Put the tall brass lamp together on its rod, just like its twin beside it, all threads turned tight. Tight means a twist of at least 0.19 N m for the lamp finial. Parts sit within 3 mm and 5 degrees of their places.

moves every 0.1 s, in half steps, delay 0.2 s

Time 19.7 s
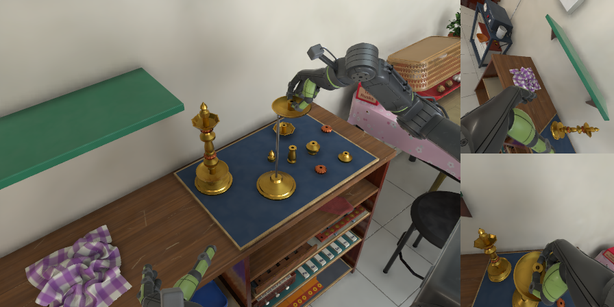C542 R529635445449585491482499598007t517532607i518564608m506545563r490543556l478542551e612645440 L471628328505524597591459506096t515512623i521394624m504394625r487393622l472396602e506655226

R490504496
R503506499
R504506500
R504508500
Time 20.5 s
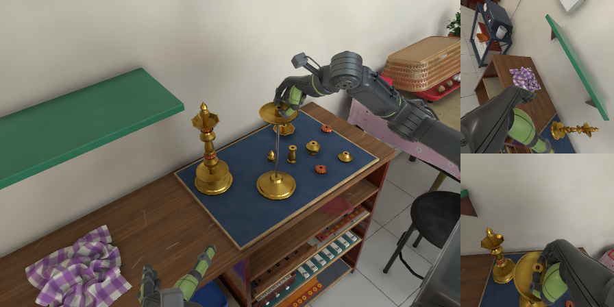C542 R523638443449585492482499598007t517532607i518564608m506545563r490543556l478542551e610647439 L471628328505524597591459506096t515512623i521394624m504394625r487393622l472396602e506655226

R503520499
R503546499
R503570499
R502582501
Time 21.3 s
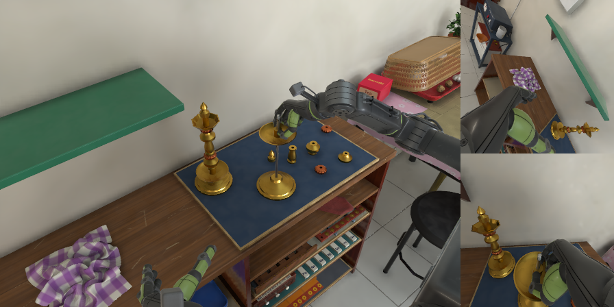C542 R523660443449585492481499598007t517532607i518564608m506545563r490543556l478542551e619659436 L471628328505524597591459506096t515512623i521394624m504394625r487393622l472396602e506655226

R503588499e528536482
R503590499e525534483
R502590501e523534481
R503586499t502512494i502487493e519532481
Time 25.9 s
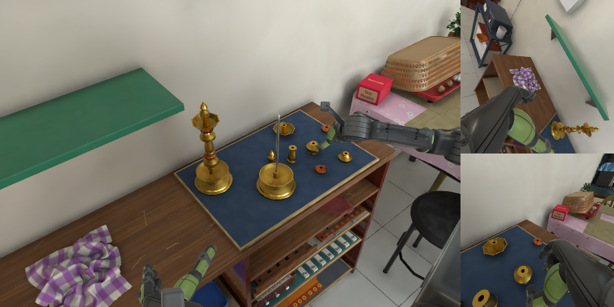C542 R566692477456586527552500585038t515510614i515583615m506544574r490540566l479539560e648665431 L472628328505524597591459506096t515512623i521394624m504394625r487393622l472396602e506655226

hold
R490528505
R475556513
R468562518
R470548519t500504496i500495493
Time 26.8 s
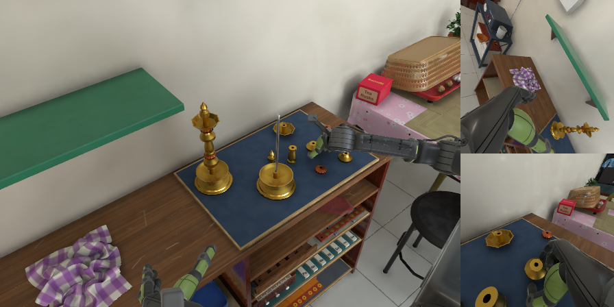C542 R558705482456586527552500585032t516514609i516578609m506544573r490540566l479539560e640671429 L472628328505524597591459506096t515512623i521394624m504394625r487393622l472396602e506655226

Rt500505499i500495500
Rt499500500i501495500
Rt500501500i500499500
Rt501508499i501494498m500500501r500500499l500500499
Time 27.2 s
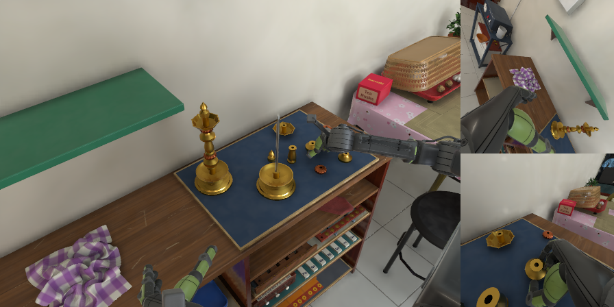C542 R558705482456586527552500585026t516517607i516574608m506544572r490540566l479539560e640671429 L472628328505524597591459506096t515512623i521394624m504394625r487393622l472396602e506655226

Rt502515496i502488495m500500498r500500497l501500497
Rt502519494i503484493m500500497
R498500499t502518495m500500497r500500497l501501497
R499482497499498502500i503483493m500500497r500500497l501500497
R498458492499494502500t501518494m500500497r500500497l500500498e507480511
R492422483500484500500m500500497r500500497l500500498
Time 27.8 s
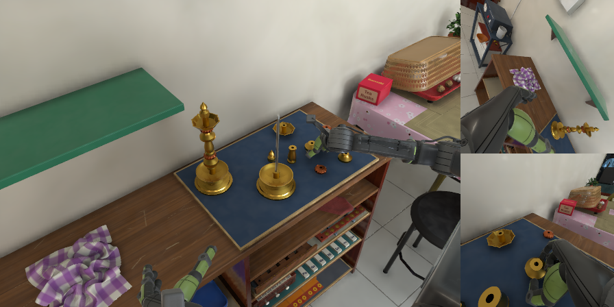C542 R558705482456586526552500586024t517520607i517574607m506544569r490540562l479540556e640671429 L472628328505524597591459506096t515512623i521394624m504394625r487393622l472396602e506655226

R485396472500476500500
R481390462500472500500i503482493m500500497r500501497l500501498
R477392457502470501500
R473396453500470500500e490466520
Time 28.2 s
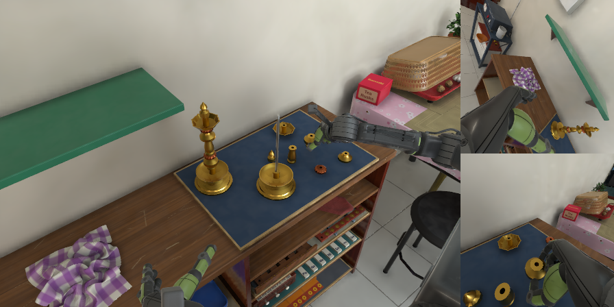C542 R555689477453586520541501591024t516520607i516574608m506544566r491540559l479540554e641665433 L472628329505524597591459506096t515512623i521394624m504394625r487393622l472396602e506655226

R473400453500470500500m500501498r499501499l500501499e481464519
R472402450500470500500e475468517
R471402449499470502500e466470517
R469402448499470502500r500501499l500501499e457468516
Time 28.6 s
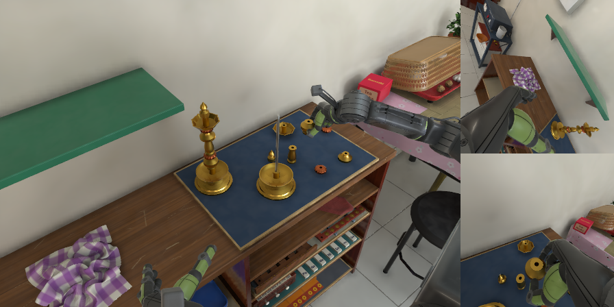C542 R549668467450586509519501598024t516520607i516574608m506545563r490541557l478541552e637658437 L472628329505524597591459506096t515512623i521394624m504394625r487393622l472396602e506655226

R469404448500472500500e451466514
R468406445500470500500e445460513
R470410446500472500500
R476422455500476500500e457460509
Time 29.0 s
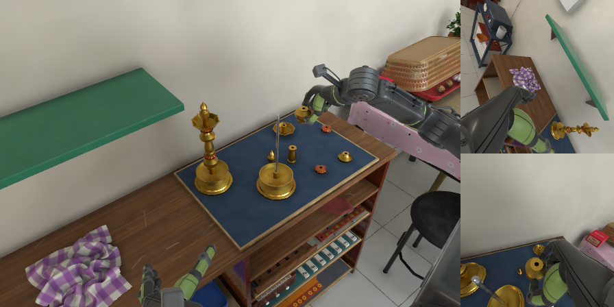C542 R542648456449586498498501600025t516520607i516574608m506545562r490542556l478542551e627650440 L472628329505524597591459506096t515512623i521394624m504394625r487393622l472396602e506655226

R483440466499482502500e480458509
R493466481499490502500e496468507
hold
R502496501
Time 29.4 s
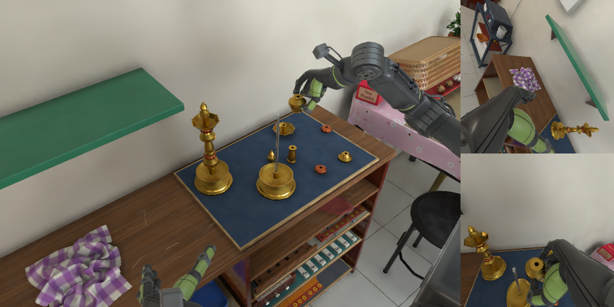C542 R536634447450586490482501598025t516520607i516574608m506545562r490542556l478542551e621642442 L471628328505524597591459506096t515512623i521394624m504394625r487393622l472396602e506655226

R502498501
hold
hold
hold
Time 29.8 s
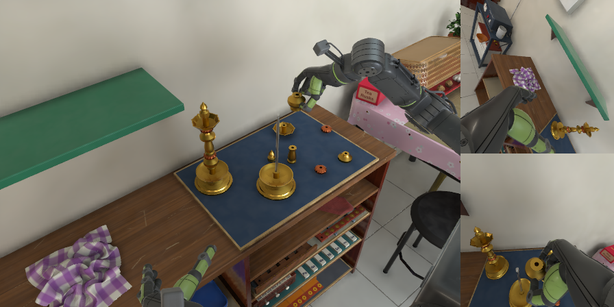C542 R536634447450586489482501598025t516520607i516574608m506545562r490542556l478542551e621642442 L471628328505524597591459506096t515512623i521394624m504394625r487393622l472396602e506655226

hold
hold
R504496500
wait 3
R481496493499500497500
R460496489501500494500
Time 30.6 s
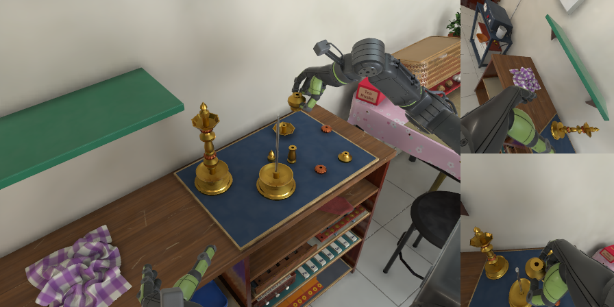C542 R536634447450586489482501598025t516520607i516574608m506545562r490542556l478542551e621642442 L471628328505524597591459506096t515512623i521394624m504394625r487393622l472396602e506655226

R447498486500500496500
R451498488
R470502491
R491502495
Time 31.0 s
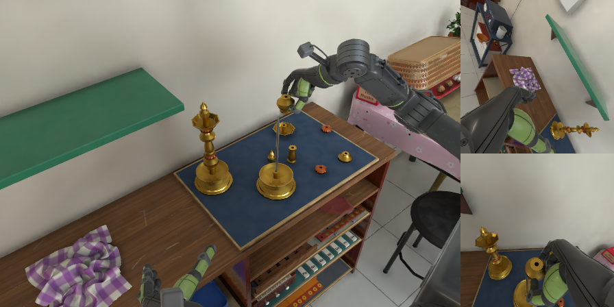C542 R526634445453588489482502598025t516520607i516574608m506545562r490542556l478542551e611640440 L471628328505524597591459506096t515512623i521394624m504394625r487393622l472396602e506655226

R503504499
R504506500
R504510500
R503512499
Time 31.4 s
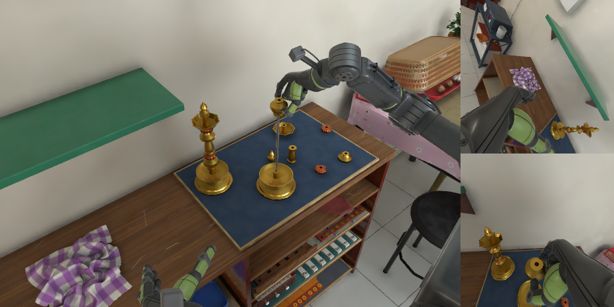C542 R525636444453587489482502598025t516520607i516574608m506545562r490542556l478542551e610641440 L472628328505524597591459506096t515512623i521394624m504394625r487393622l472396602e506655226

hold
R504500500
R504496500
hold
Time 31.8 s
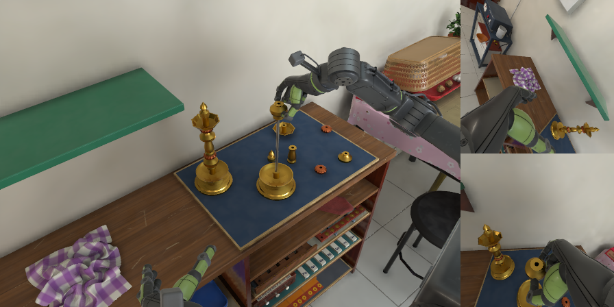C542 R525638444453587489482502598025t516520607i516574608m506545562r490542556l478542551e611643440 L471628328505524597591459506096t515512623i521394624m504394625r487393622l472396602e506655226

R503500499
R503520499
R504544500
R504572500
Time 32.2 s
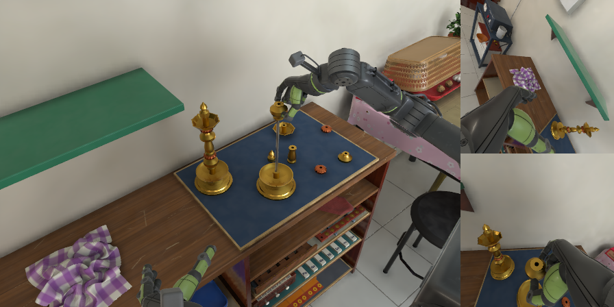C542 R524640444453587489482502598025t516520607i516574608m506545562r490542556l478542551e611644440 L471628328505524597591459506096t515512623i521394624m504394625r487393622l472396602e506655226

R503588499e536546494
R504596500e536544492
R504596500e535544489
R503598499e532544487
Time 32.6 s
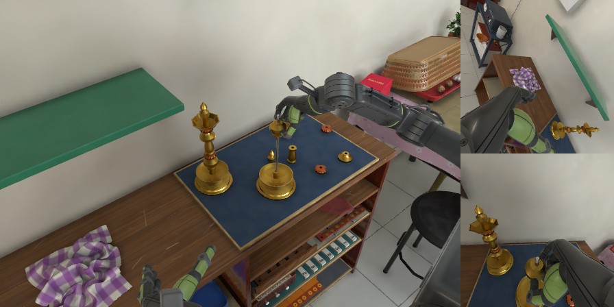C542 R525658444453587489482502598025t516520607i516574608m506545562r490542556l478542551e618653438 L471628328505524597591459506096t515512623i521394624m504394625r487393622l472396602e506655226

R502598501e528542485
R502598501e525542483
R504592500500502500500t501513496i502486495r500501500e522536483
R504562500t501505499i501495499
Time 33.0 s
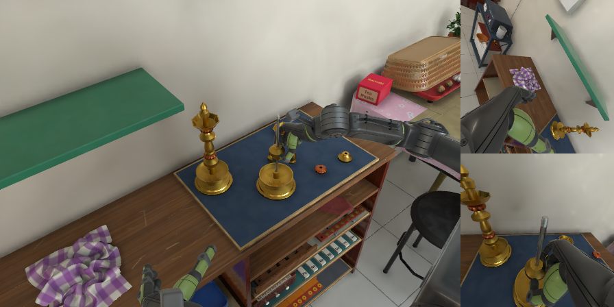C542 R524680444453587489481502598025t516520607i516574608m506545562r490542556l478542551e624663435 L472628328505524597591459506096t515512623i521394624m504394625r487393622l472396602e506655226

R502524501t500499500i500501500r500499500
R503502499t499497500i500503500r500499500
R503500499t499496500i499505500
Rt498492504i498509506m500499505r500499504l501498502
